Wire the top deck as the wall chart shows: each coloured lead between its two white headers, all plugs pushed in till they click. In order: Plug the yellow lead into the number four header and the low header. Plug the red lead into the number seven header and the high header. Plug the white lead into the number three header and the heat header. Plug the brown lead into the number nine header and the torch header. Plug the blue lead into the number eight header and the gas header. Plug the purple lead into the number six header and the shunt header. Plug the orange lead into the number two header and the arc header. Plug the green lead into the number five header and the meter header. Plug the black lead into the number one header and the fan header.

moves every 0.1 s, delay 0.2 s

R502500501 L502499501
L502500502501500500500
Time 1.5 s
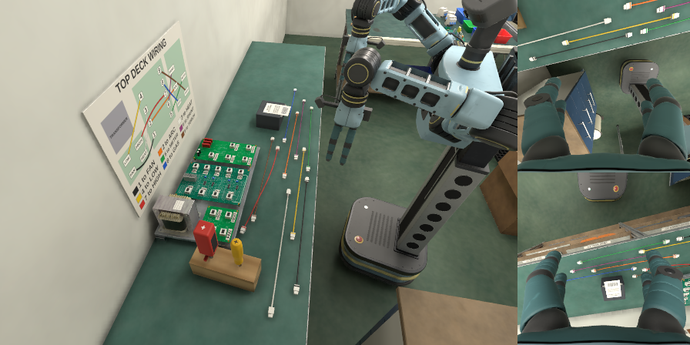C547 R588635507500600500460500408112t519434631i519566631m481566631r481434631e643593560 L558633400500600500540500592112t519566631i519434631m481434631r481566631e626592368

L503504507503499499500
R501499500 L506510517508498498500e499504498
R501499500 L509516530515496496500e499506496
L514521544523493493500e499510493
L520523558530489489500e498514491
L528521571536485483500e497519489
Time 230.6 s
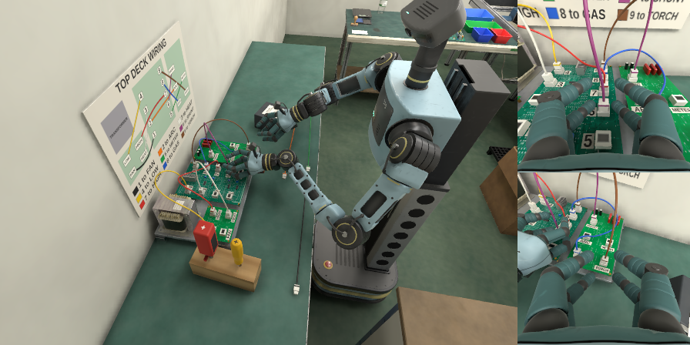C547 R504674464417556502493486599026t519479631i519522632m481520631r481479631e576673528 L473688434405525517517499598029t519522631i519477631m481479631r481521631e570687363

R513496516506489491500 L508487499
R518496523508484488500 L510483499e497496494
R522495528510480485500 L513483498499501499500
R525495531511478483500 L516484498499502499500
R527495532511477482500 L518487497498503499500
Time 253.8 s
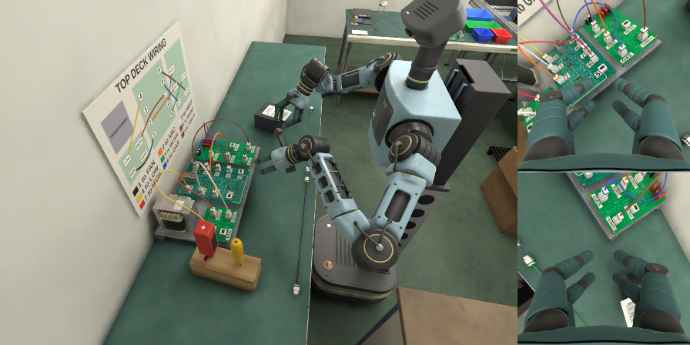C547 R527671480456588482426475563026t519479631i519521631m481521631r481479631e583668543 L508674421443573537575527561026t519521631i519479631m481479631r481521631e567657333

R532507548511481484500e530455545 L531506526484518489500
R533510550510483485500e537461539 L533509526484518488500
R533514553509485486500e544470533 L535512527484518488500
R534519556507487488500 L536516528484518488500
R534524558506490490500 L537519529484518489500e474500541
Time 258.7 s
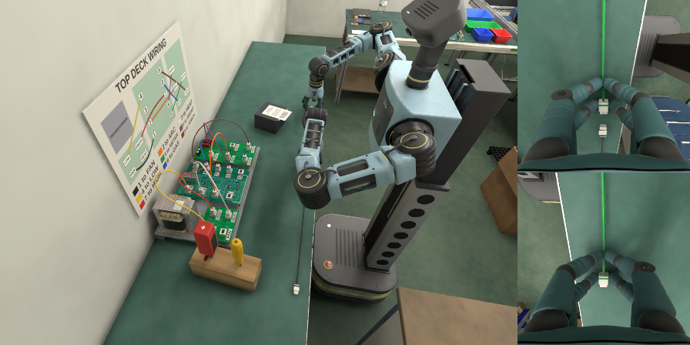C547 R565705544499600500401499516000t519494632i519508632m481515631r481485632e633626570 L550705452500600500599500484000t519505632i519491632m481485632r481515631e539655377

Rt500508497i500489495m500492498r500509497 Li500508499
Rt500519489i500471483m500474487r500527486 Li500506498m500503499r500499500
Rt500530479i500458466m500460472r500540472 Lt500484491i500523488m500520491r500481492
Rt500532476i500455460m500458467r500543467 Lt500473482i500537473m500536478r500466479
Ri500456461 Lt500467474i500546459m500543466r500457466
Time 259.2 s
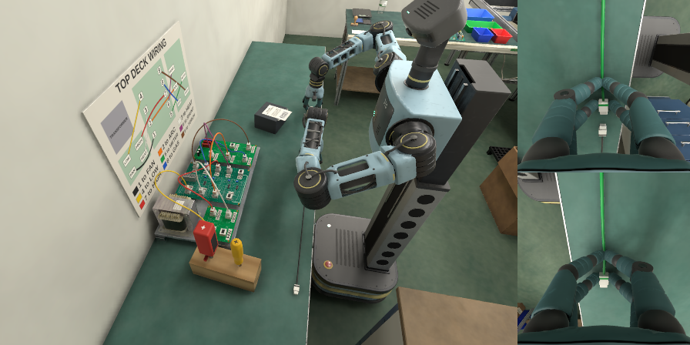C547 R564705544499600500401499516000t519496631i519507632m481513631r481488631e633626570 L550705452500600500599500484000t519504633i519491633m481486631r481514631e539655377

Lt500468475i500545460m500542467r500458467
Rt500530478 L502502499500500500500t500469476i500544461r500459468
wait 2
Lt500482487i500531478
Lt500511499i500495498
Lt500514500i500492499
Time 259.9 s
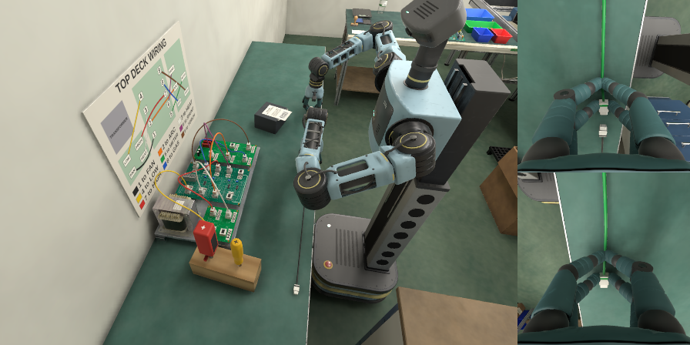C547 R564705544499600500401499516000t519497631i519506632m481512631r481488630e633626570 L550705452500600500599500484000t519502631i519493632m481488631r481512630e539655377

Li500491500
Lt500508501i500492501
Lt500508501i500494501
Lt500510501i500492501
L500500499
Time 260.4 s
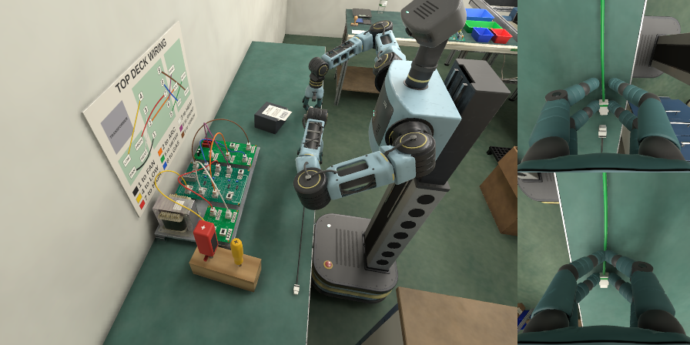C547 R564705544499600500401499516000t519497631i519506632m481512631r481488630e633626570 L550705452500600500599500484014t519515631i519485631m481488631r481512630e539655377

hold
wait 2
Rt500517489i500469478
Rt500487500i500505498
Rt500486500i500508499
R501500499
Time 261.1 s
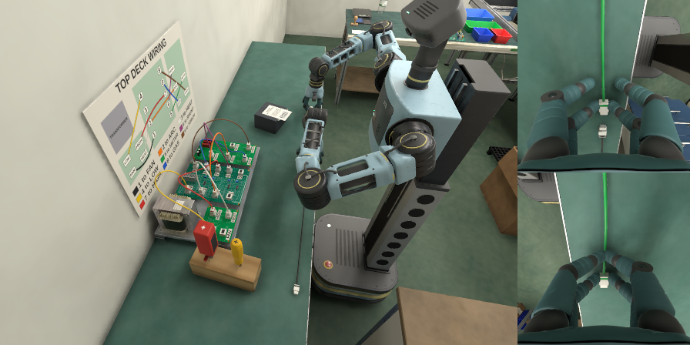C547 R565705544499600500401499516000t519496631i519506632m481512631r481488630e633626570 L550705452500600500599500484026t519522631i519480631m481488631r481512630e539655377

Ri500509501
hold
hold
hold
hold
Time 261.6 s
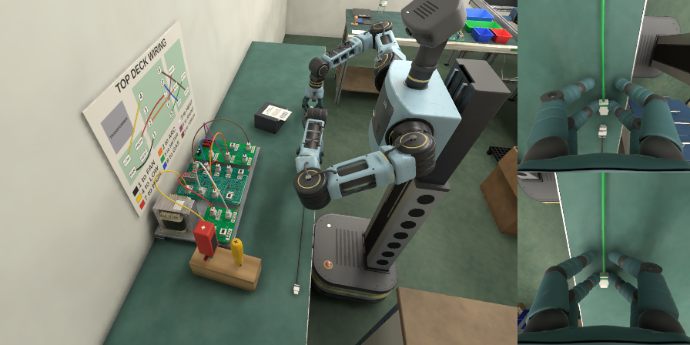C547 R565705544499600500401499516016t519483631i519516631m481512631r481488630e633626570 L550705452500600500599500484026t519522631i519480631m481488631r481512630e539655377

R498491499 L498492500
R494481498 L494482500
R489471490 L490472494t500494500i500504500
R486468479 L487468483500499500500
R484469460 L485469464
R483474444 L483474446
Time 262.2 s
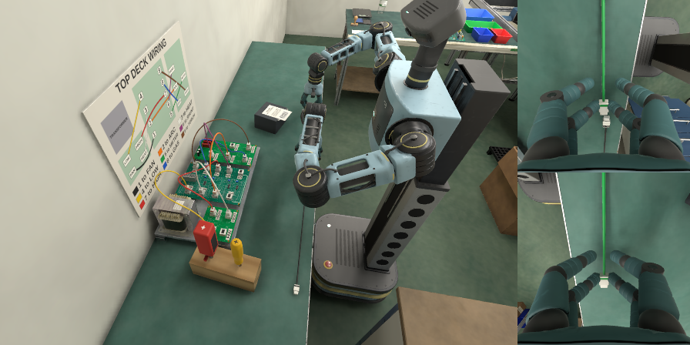C547 R561697542499600500401499516017t519483631i519516631m481512631r481488630e631628570 L547697451500600500599500484022t519519632i519481631m481488631r481512630e538652375

R484481432 L483481432e518482435
R484487426 L484487426
R485491424e426546474 L486492424
R486494424e425526469 L487495425
R487496428e431504470 L488497428
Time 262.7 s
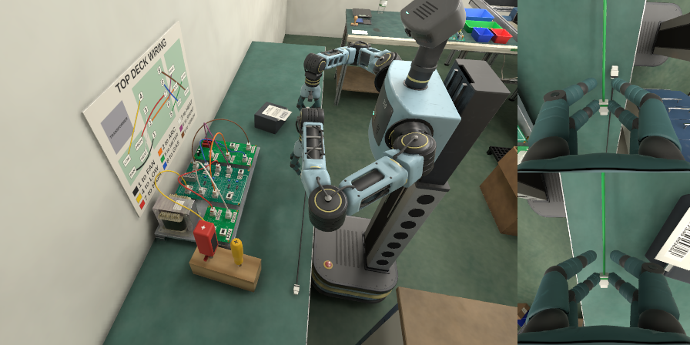C547 R554689513499600500401499516017t519483631i519516631m481512631r481488630e607650566 L540689423500600501599500485018t519517631i519483631m481488631r481512630e547644347

R489497435e439491471 L489497435
R492498450e454486476 L492498449
R495499466499500500500e469487482 L495499465
R498500483e485491491 L498499482
R500500494
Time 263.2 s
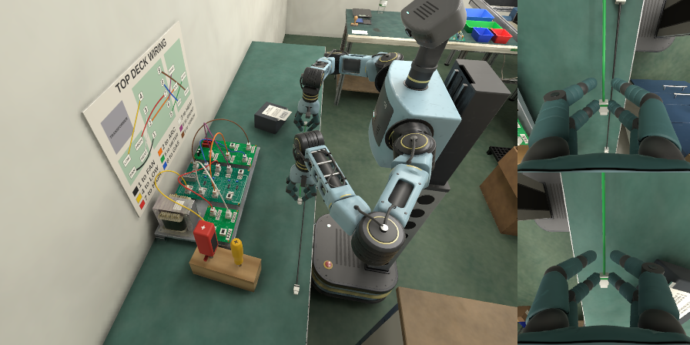C547 R549687487500600501401499516017t519483631i519516631m481512631r481488630e582649554 L535688396500600501599500485018t519517631i519483631m481488631r481512630e567637327

hold
hold
hold
hold
hold
R501500501 L501500501
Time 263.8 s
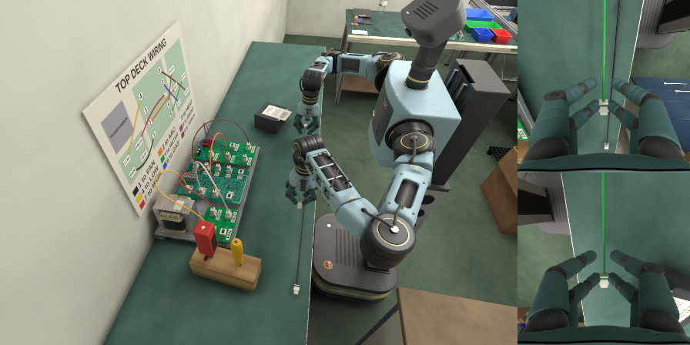C547 R549688485500600500401500516017t519483631i519516631m481512631r481488630e580648553 L535688395500600500599500485018t519517631i519483631m481488631r481512630e568637326

hold
R501500501
R501500501
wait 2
R497498501498503502500 L497497502502497502500
R491495502496507506500 L492495503506494504500
R484492504493513510500 L484491505511488508500
R477489505490517515500 L477489507515484511500
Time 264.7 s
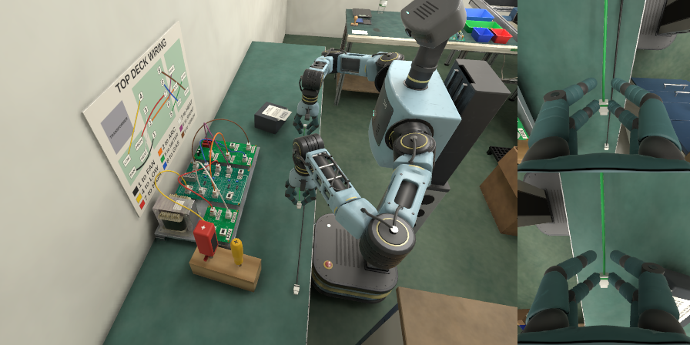C547 R547687486497600498402498519017t519483631i519516631m481512631r481488630e582648554 L533687395498600503599502488018t519517631i519483631m481488631r481512630e569636326

R472486506488521518500 L472486508518480514500
R469485507487524520500 L469486509520478515500
R467486506486525520500 L467486511522476516500
R466487505486525521500 L467488512522476516500
R465489503486525521500 L467489514522476516500
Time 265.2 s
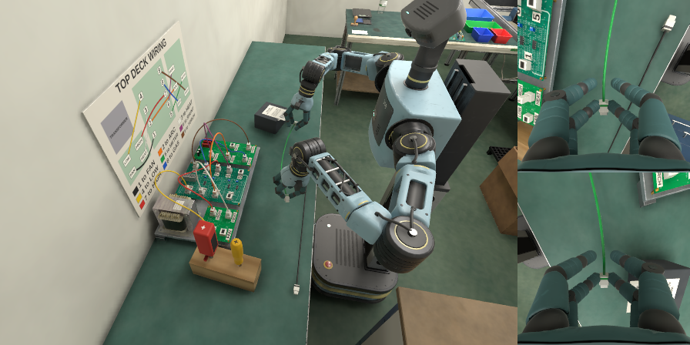C547 R534682488470594486416480551017t519483631i519516631m481512631r481488630e589647559 L520682400475594525596520521018t519517631i519483631m481488631r481512630e576634322

R465491502486525521500 L467491515521477516500
R466493501486525521500 L468493517522477516500
R467493500486525522500 L469494518522477517500
R470494498485526522500 L472495519522476517500
R474495496485526523500e495521488 L477496519522475517500
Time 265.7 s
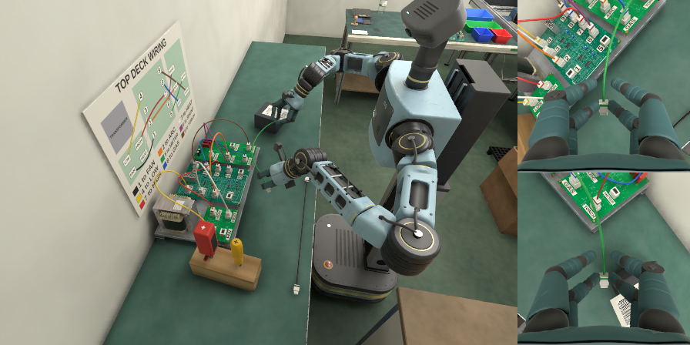C547 R517677488437577486450474583017t519483631i519516631m481512631r481488630e591652559 L504678407443573537575527561018t519517631i519483631m481488631r481512630e577635322

R478497493485527523500e491525483 L482498521523475517500
R482499491485527523500 L487499523523475518500
R485499486486526522500 L491499526522476517500
R486499481487524520500e483538460 L494499531521478516500
R483499474489520517500e483541450 L498499538518481514500e473557544
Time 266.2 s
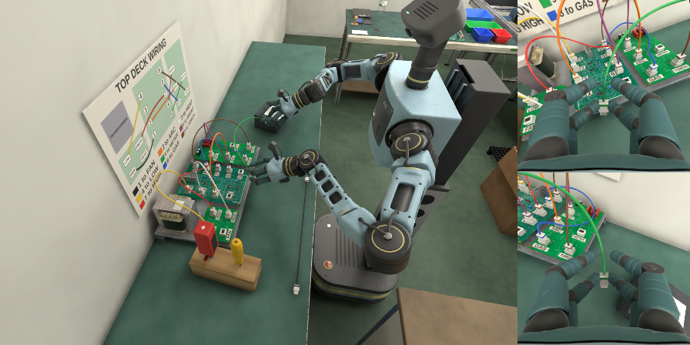C547 R506676486413550503495486599017t519483631i519517631m481513631r481488630e588663551 L495676416415544529540516590018t519517631i519483631m481488631r481512630e568646328

R477500471491515513500e485540444 L500499542514485511500e479560551
R465500480495510509500e489531450 L497500534508491507500e490549543
R454501493e488515463 L491500521504495503500e498534530
R450502500e485501475 L487502510e503522518
R451502498e482493480 L485503505e504517513
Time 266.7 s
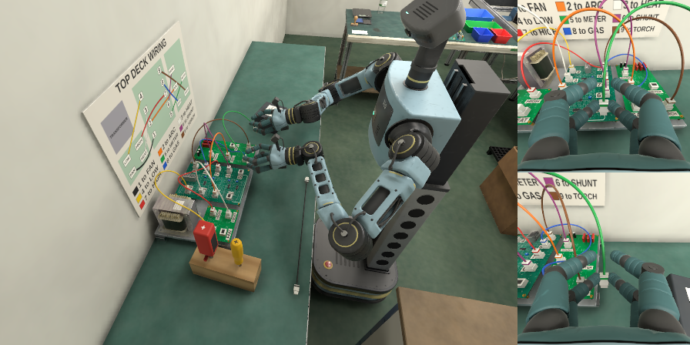C547 R492676477408535518518499598017t519483631i519517631m481512631r481488630e581677530 L492676430405527518519502598018t519517631i519483631m481488631r481512630e560668346

R458503490e480492478 L484505504500500501500e505515511
R465505483e481492475 L484505503e505514511
R474505480 L486505503e504512510
R481504482 L490504502e503510509
R490503488 L494502502
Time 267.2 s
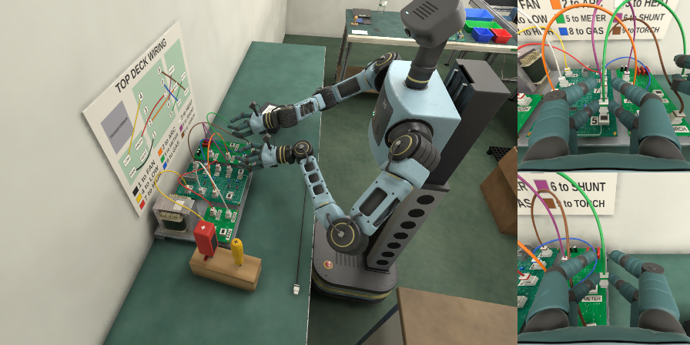C547 R474678473408535518519499598017t519483631i519517631m481513631r481489630e573674520 L484678432405526517519502598018t519517631i519483631m481488631r481512630e562675351

R497501494
hold
R501499500
hold
hold
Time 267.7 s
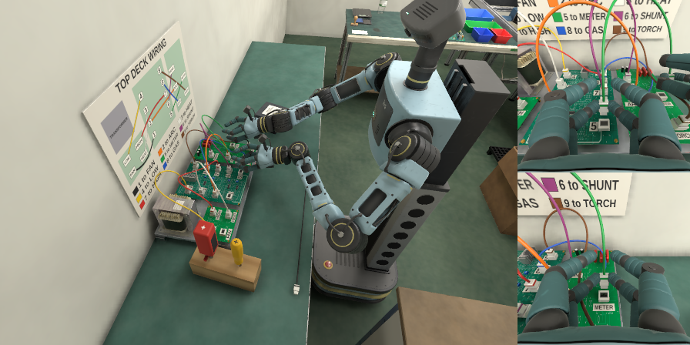C547 R471678470408535518518499598017t519483631i519517631m481513631r481489630e571673517 L482679432405526517519502598018t519517631i519483631m481488631r481512630e563676353

R502505500499500500500e504506496 L503505499501500500500
R503511500e509512492 L505510499e509507500
R504515500e511514491 L506513499501500500500e513511501
R504515499499501500500e510512491 L506513499501500500500e513511502
R503511500e507510492 L503510500501500500500e510510503
R501508501e505507493 L500507501e508509504
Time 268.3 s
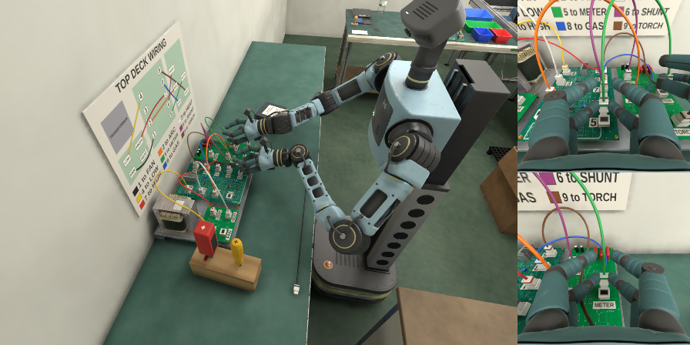C547 R471682469408535517518500598017t519483631i519517631m481513631r481489630e574678514 L483682432405526518519501598018t519517631i519483631m481488631r481512630e566679353

R499505501e503504495 L499505501e506508505
R499504501 L499504501e506507505
R500503501 L500503501e506507505
R501503500 Le506507505
R502502500 L502502500
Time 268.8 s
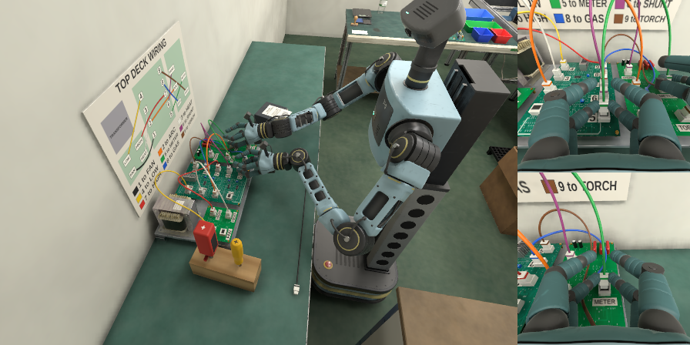C547 R471686470408535518519500598017t519483631i519517631m481513631r481489630e576680512 L483686432405526518519500598018t519517631i519483631m481488631r481512630e569682354

R504501499 L504501500e508507504
R506501499 L505501499e510508504
R507501499 L506501499e510508504
R507502499 L506501499e509507503
R507502499 Le508506504
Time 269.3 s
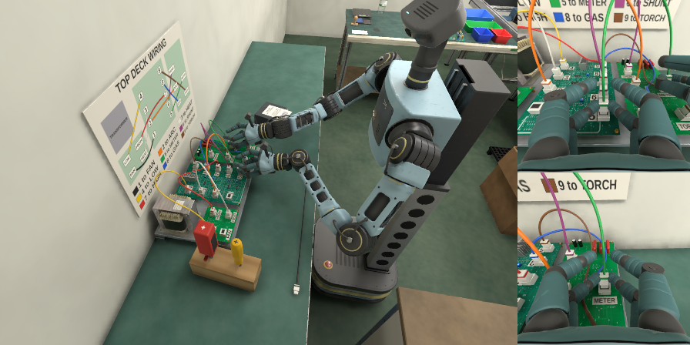C547 R472686469408535518519500598017t519483631i519517631m481513631r481489630e577680512 L484686432405526518519500598018t519517631i519483631m481488631r481512630e573685356

R506503499 L505502499
hold
L504502500
L503502500
hold
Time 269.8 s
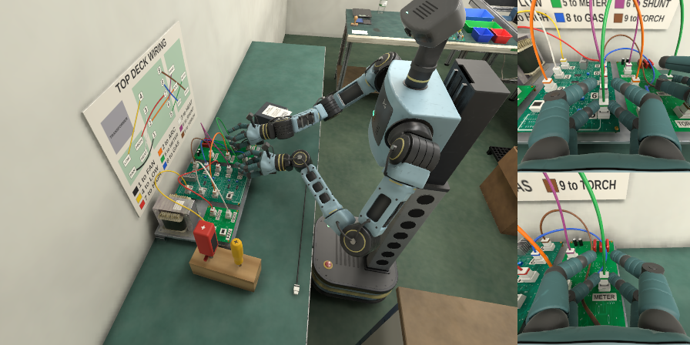C547 R473686469408534518519500598017t519483631i519517631m481513631r481489630e577681513 L485686431405525518519500598018t519517631i519483631m481488631r481512630e575687357

hold
hold
hold
hold
hold
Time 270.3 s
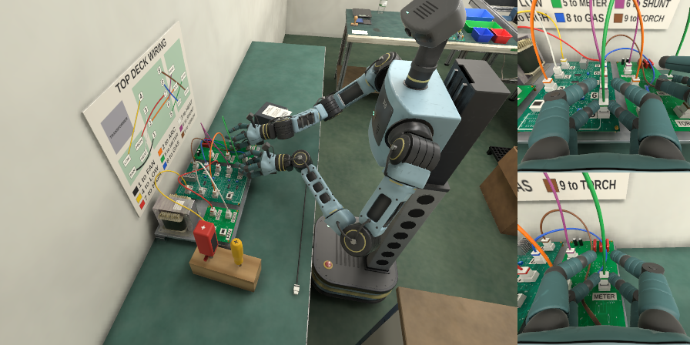C547 R473686469408534518519500598017t519483631i519517631m481513631r481489630e577681513 L485686432405525518519500598018t519517631i519483631m481488631r481512630e575687357

R503505500 L502504500
R503508500 L502507500
R502509500 L502508500
R502510500 L501509500
R501510500 L500510501
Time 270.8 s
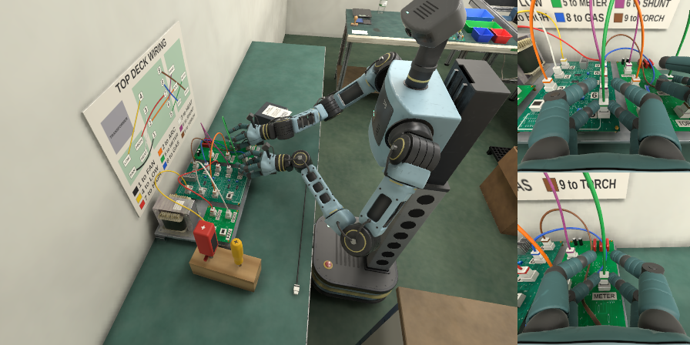C547 R473687469408534518519500598017t519483631i519517631m481513631r481489630e578681513 L485687431405525518519500598018t519517631i519483631m481488631r481512630e576687357

R500509500 L500509501
R500509500
R499508500 L500507500
R499504500 L500503500
R500500500 L501500500
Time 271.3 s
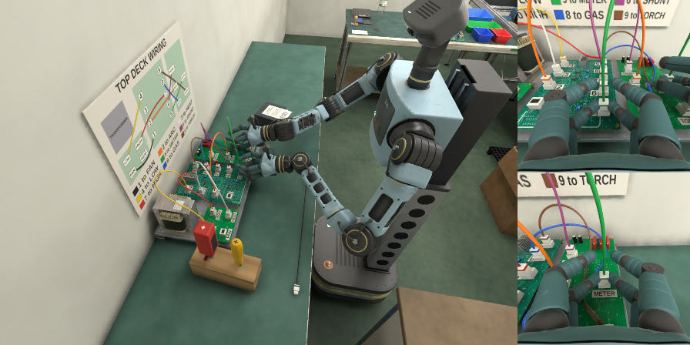C547 R474688469408534518519500598017t519483631i519517631m481513631r481489630e578681512 L485688432405524518519500598018t519517631i519483631m481488631r481512630e576688358

L501499500
hold
hold
hold
hold
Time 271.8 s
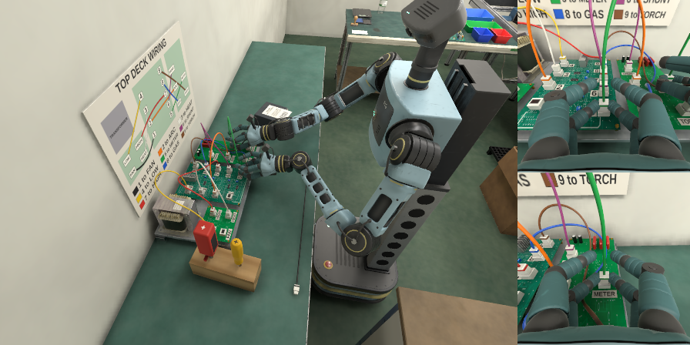C547 R473688469408535518519500598017t519483631i519517631m481513631r481489630e578681512 L485688432405525518519500598018t519517631i519483631m481488631r481512630e576688357

hold
hold
hold
R501501500
hold
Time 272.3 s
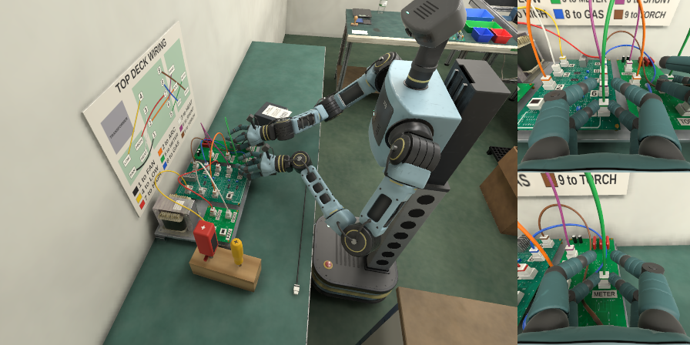C547 R473688469408535518519500598017t519483631i519517631m481513631r481489630e578681512 L485688432405525518519500598018t519517631i519483631m481488631r481512630e576687357

Rt500496500i500505500m500478487r500523487 Lm500532480r500468480
Rm500511500r500487500 Lm500510496r500490496
Ri500504500m500512500r500486500 Lt500501500i500499500m500499500r500501500
Rm500513501r500485501 Lt500504500i500496500m500497500r500503500
Rm500507501r500492501 Lt500505500i500495500m500495500r500504500
